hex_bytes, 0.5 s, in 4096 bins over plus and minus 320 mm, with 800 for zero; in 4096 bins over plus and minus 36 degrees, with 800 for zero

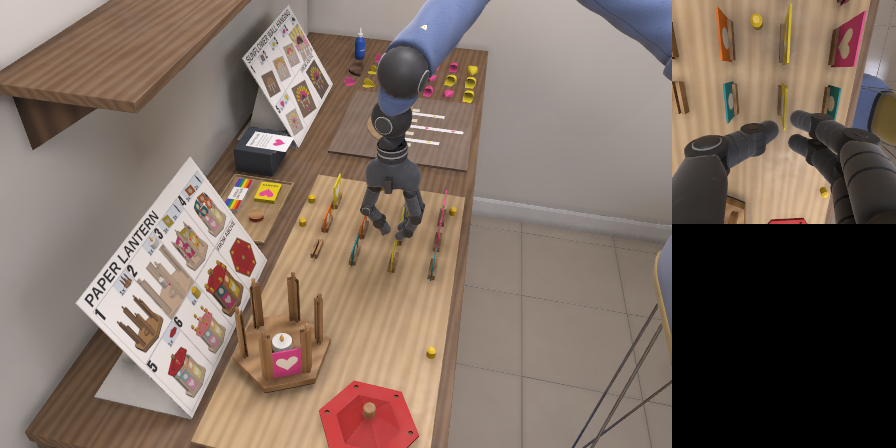R 133 814 966, 8 100 -3, 96 -9 -26, 12, tips 0 -18 176, 15 16 178, -15 16 178. Base. Camera 1742, 1 64 77, 100 -1 0

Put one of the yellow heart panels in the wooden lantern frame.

82E80686C7FC8077B6ECD800800800800800800800800800800800800
